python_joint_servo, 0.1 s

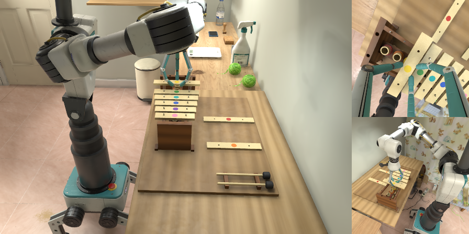R joints 120 23 -101 109 -71 81 -6, 409 36 163, 0 1 -100, -1 -100 -1, 35, tips 0 -28 199, 18 13 198, -18 13 198. Torso joints 250. Base. Camera 433 -977 699, -2 82 -57, 100 3 0
arm.servo_j([2.101, 0.394, -1.757, 1.910, -1.234, 1.416, -0.102])
arm.gripper.move(0.035)
arm.move_thumb(0.000, -0.028, 0.199)
arm.move_index(0.018, 0.013, 0.198)
arm.move_middle(-0.018, 0.013, 0.198)
torso.move(0.250)
base.move(0.000, 0.000, 0.000)

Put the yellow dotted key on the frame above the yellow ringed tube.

arm.servo_j([2.091, 0.407, -1.757, 1.920, -1.243, 1.398, -0.095])
arm.gripper.move(0.020)
arm.move_thumb(0.000, -0.020, 0.197)
arm.move_index(0.014, 0.008, 0.196)
arm.move_middle(-0.014, 0.008, 0.196)
